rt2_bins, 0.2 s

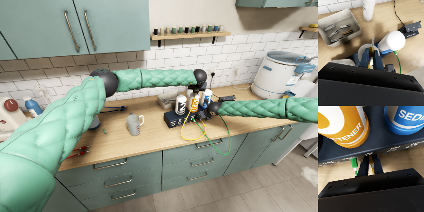R 942 -221 43, 49 25 -84, 46 -89 0, 15. L 992 -169 241, 58 -12 -81, -20 -98 0, 13. Base. Head 6 38. Camera 152 4 753, 78 8 -62, 10 -99 0

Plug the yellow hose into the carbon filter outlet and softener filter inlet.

0 128 128 128 128 128 128 186 128 128 130 128 127 127 255 128 128 128 128 128
